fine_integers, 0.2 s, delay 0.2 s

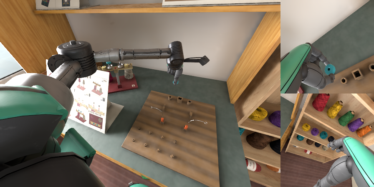R 352 -371 435, 0 1 -100, 100 0 0, 96, tips 15 -12 123, 21 106 124, 4 106 125, -13 107 122, -28 104 102. L 602 212 142, 1 0 -100, -96 -29 -1, 12, tips 15 -28 124, 15 -66 125, 6 -45 63, -10 -43 56, -22 -42 51. Base. Head 37 38. Camera 111 52 510, 56 48 -68, 60 -79 -6
35245,-37105,43534,-22198,-22157,-50,9600,1493,-1209,12305,2111,10569,12422,396,10635,12531,-1254,10673,12161,-2814,10438,10221,60162,21211,14217,-25191,18725,-90,1219,1506,-2837,12402,1528,-6595,12530,644,-4517,6302,-1015,-4342,5568,-2187,-4212,5093,0,0,0,6528,6683

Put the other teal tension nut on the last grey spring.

35218,-37091,43550,-22205,-22165,-40,9600,1492,-1200,12307,2112,10562,12425,393,10631,12533,-1256,10666,12164,-2815,10434,10224,57562,30959,18026,-26875,16168,-2,0,1612,-3719,12123,1627,-5693,12298,644,-4524,6301,-1029,-4374,5547,-2121,-4129,5153,3,7,-4,6526,6683
